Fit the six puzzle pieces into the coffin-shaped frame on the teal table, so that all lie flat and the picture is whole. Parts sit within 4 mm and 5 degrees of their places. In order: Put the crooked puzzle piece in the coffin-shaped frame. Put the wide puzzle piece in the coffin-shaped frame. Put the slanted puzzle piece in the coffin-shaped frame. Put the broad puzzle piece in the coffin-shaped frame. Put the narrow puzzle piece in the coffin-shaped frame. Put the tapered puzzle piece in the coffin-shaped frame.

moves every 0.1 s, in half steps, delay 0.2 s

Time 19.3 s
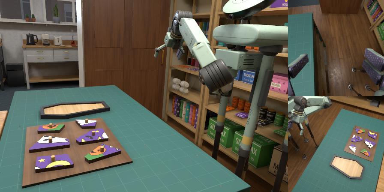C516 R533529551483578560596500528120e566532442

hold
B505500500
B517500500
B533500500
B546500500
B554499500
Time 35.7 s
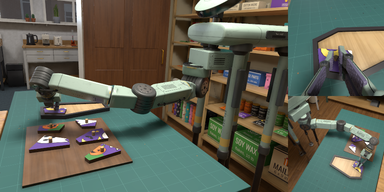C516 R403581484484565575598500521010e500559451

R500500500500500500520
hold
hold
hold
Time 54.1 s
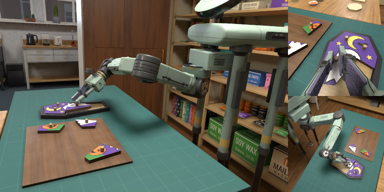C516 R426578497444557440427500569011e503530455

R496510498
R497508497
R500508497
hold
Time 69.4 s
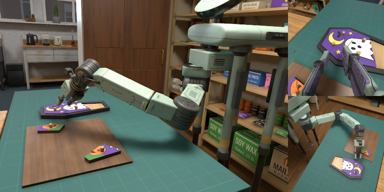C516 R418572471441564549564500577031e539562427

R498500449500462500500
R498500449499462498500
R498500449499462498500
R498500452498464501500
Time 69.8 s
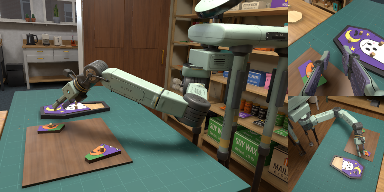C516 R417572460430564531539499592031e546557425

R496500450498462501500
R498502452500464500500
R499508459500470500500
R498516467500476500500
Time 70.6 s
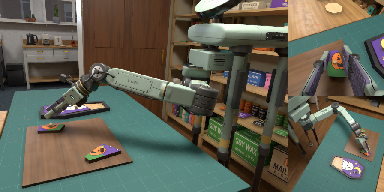C516 R416575444423564498497500600031e550550425

hold
R500510500
R500520500500498500500
R500522500e500502500
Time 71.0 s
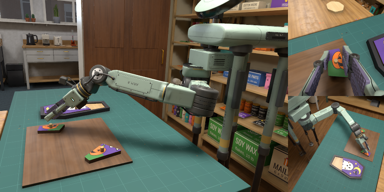C516 R416577444423564498497500600031e550550425

R500520500
R500514500
R500512500
hold
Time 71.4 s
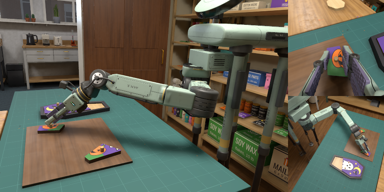C516 R416581443423564497496500600031e551551425

hold
R500500500500500500469
hold
hold
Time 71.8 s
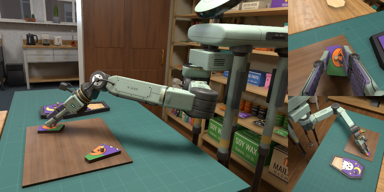C516 R416582443423564497496500600030e551552425

hold
hold
hold
hold
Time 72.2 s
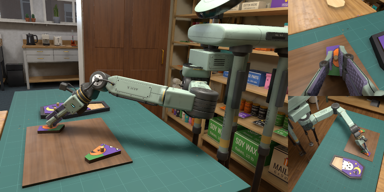C516 R416582443423564497496500600011e551552425

hold
hold
hold
R500490500
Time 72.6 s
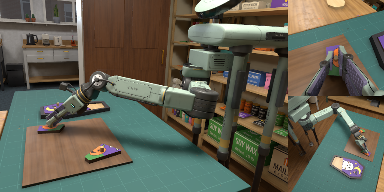C516 R416582443423564497496500600011e551552425

R501476502
R505462512500498500500
R510454523500496500500
R521458545499492498500
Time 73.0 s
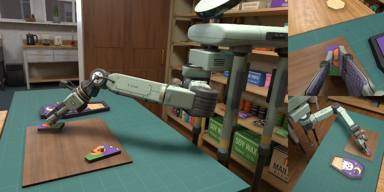C516 R416577444423564497495500600010e551549425

R529466564500486500500
R537480579500484500500
R539494585500484500500
R540500589500482500500
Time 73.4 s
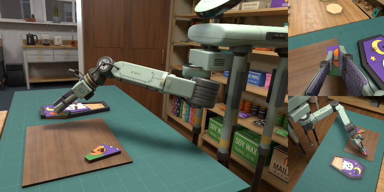C516 R422570457424564490487500599010e551542426

R542500591500482500500
R540500592502482499500
R539502588500482497500
R539502588500482497500
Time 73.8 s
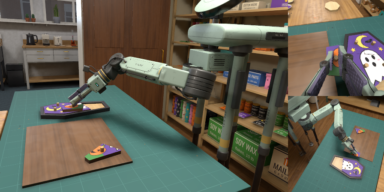C516 R431570476425564480474500596010e545535429

R540500589500482500500e427474534
R539500588500482500500e414492538
R538502586500482500500e410488546
R533508577500484497500
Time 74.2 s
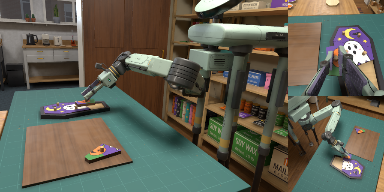C516 R440570495429563470461500592010e530530436

R528512563500486497500
R518514540
R510514521500496500500
R504508507
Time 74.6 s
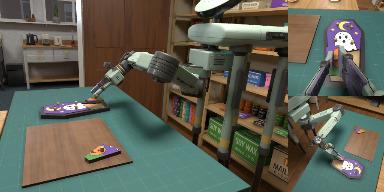C516 R446572509432564463452500588010e516526445

R500504503
hold
R500500500
hold
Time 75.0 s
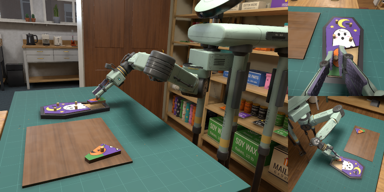C516 R447573510433564463452500588010e515526446

hold
R500502500
R500506500
R498510501
R498512501
R500512500
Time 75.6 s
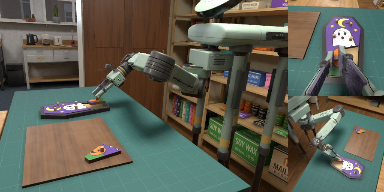C516 R447574510433564463452500588010e514527446

R500512500
R501512502
R501512502
R500512500
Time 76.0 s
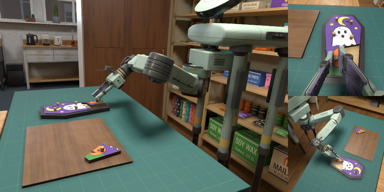C516 R447577510433564463452500587010e514528446

R502510499
R503510497
R502510496
R502508496
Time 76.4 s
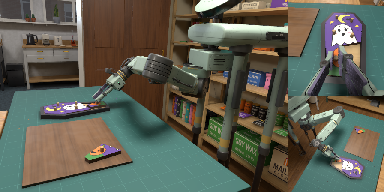C516 R447579509433564463452500588010e513529446

R502506499
R502504499
hold
R500502500
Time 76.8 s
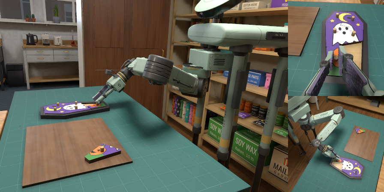C516 R447581509433564463452500588010e513529446

hold
R500500500
R500500500500498500520
hold
R500500500500500500500
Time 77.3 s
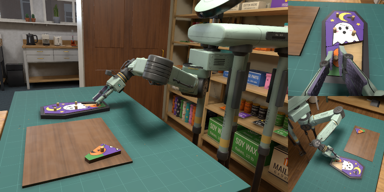C516 R447581509433564463451500587010e513530446

hold
hold
hold
hold
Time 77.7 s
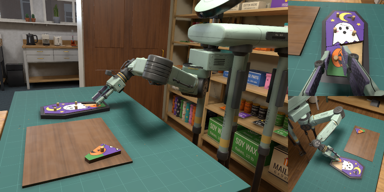C516 R447581509433564462451500587031e513530446

hold
R500488500
R502476499
R504466489500496500500
R505462475500490500500
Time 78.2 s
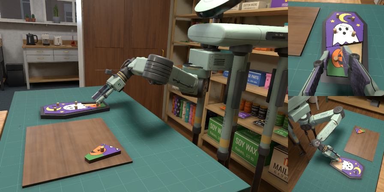C516 R447579509433564462451500587031e514529446

R511470451500480500500
R516480430500470500500
R519490415500464500500
R521496405500462500500
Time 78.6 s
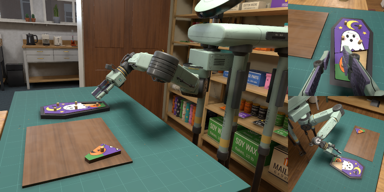C516 R450572499439564454440500580031e519526443

R522500404500462500500
R522500404500460500500
R522500404499460498500
R521500405499460498500
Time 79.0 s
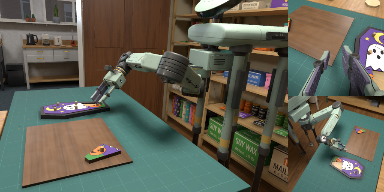C516 R454572478454564439419499559031e528526438

R521500402498460501500
R521500402498460501500
R522500404500460500500e529494494
R521500405499460498500e530470504
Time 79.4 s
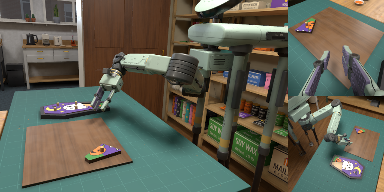C516 R459572457474564428406499533031e535526435

R521498405499462498500e525472505
R521498402500460500500
R521500402500460500500
R521500402498462501500
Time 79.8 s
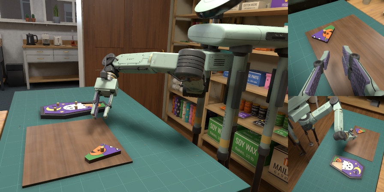C516 R463572436497564424400500504031e541523435

R521500402498462501500
R521502408500464500500
R516510420500468500500
R513518436500476500500
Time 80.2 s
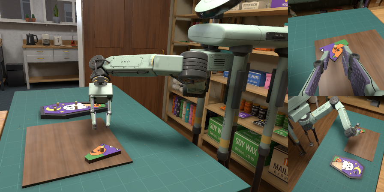C516 R468572415519564426403500475031e542525433

R507520462497486500500
R503516485497494500500
R500510497
R500504500500500500500
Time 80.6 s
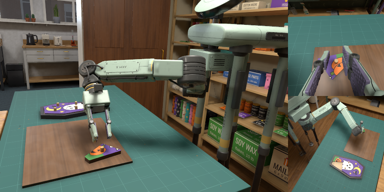C516 R470576406529564429407500463031e540528433

hold
hold
R498510501
R498520501
R498524501
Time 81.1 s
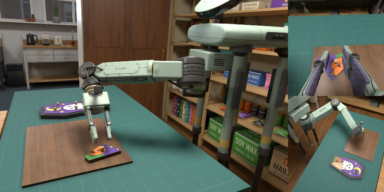C516 R470576406529564429407500463031e540528432

R500522500e498496501
R500516500e500484506
R500510500e500486506
R500506500e500494503
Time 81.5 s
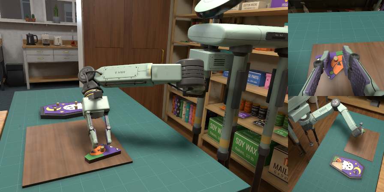C516 R469581406529564429407500463031e539528433

hold
hold
R500500500501500502469
hold
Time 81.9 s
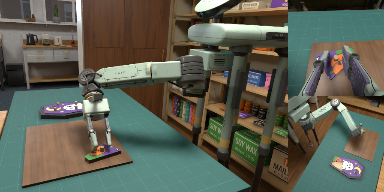C516 R469582406529564429407500463031e539527433

R500500500
hold
hold
hold
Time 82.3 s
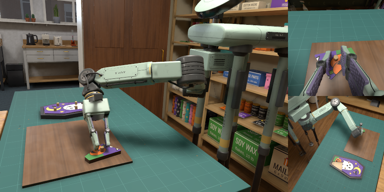C516 R469582406528564429407500463014e540527433

hold
hold
hold
hold
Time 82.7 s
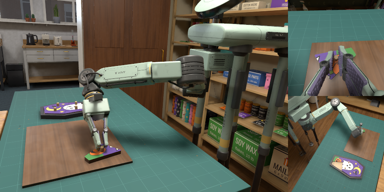C516 R469582406528564429407500463011e540527433

R500488500
R500474503
R500460506500504500500
R498454510499510498500
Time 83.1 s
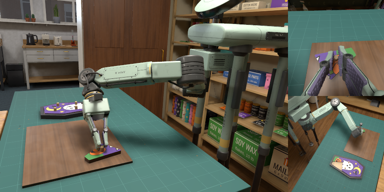C516 R469581406528564429407500463010e540526433

R496458522499518498500
R492466533500528500500
R489480539500534500500
R489492542500536500500
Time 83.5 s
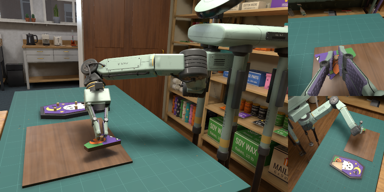C516 R469572410521564426404500472010e544520435

R488500545500538500500
R488502545500540500500e536512487
R490500543502540499500e535528480
R490502540502538499500e534522484
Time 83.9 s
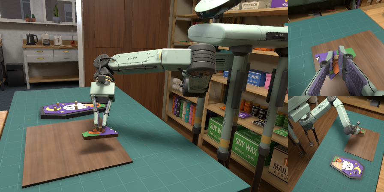C516 R466570419500564423400500500010e551519434

R489500542500538500500e533512490
R489500542500538500500e532526485
R489500542500540500500e533542480
R489502542501540502500e534536484
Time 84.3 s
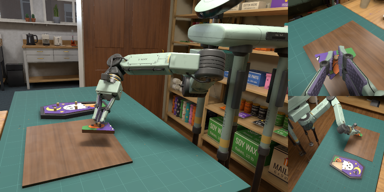C516 R464570428478564426404500529010e558524431

R489500542501538502500e533524490
R489500542500538500500e533518492
R489500542500540500500e534520494
R489500542500540500500e534522494
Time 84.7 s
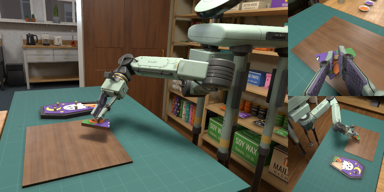C516 R462570437457564436417500555010e565530428

R489500542502538499500e532522494
R489500542502538499500e530522495
R489502542500540500500e533524495
R487500540500540500500
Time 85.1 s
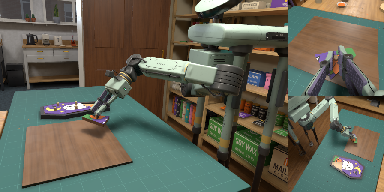C516 R459570446441564451436500577010e571534427

R487500540501540502500
R489500542501540502500
R487500540500538500500
R486500542500540500500
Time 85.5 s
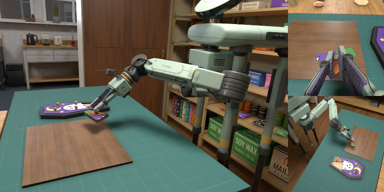C516 R457570455429564470461500592010e577540426

R486500542500540500500
R489500542502540499500
R489500542502540499500
R487500540501538502500
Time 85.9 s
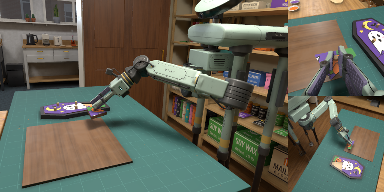C516 R454570464424564492489501599010e578545425

R487500540501538502500
R486502542500540500500
R486500542500540500500
R486500542500538500500
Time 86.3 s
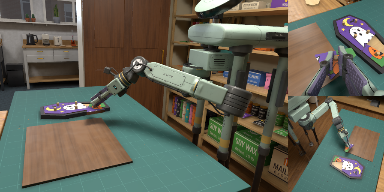C516 R451570473425564514518500598010e575551424

R486500542500540500500
R486500542500540500500
R486500542500540500500
R486500542500538500500
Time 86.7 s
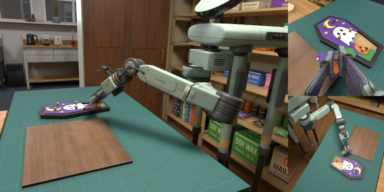C516 R448570482432564535546500589010e566557423

R486500542500538500500
R486500542500538500500
R486500542500538500500
R484500540500538500500
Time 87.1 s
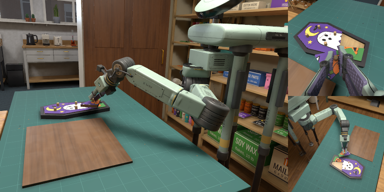C516 R445570491445564553570500572010e554563424

R483500541500538500500
R483500544500540500500
R484500543500540500500
R486500542500538500500
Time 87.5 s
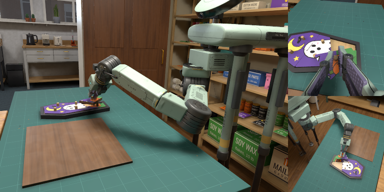C516 R442570500463564567587500549010e539565427

R484500543501536502500
R484500543500536500500
R487506537500532500500
R489512530500526500500
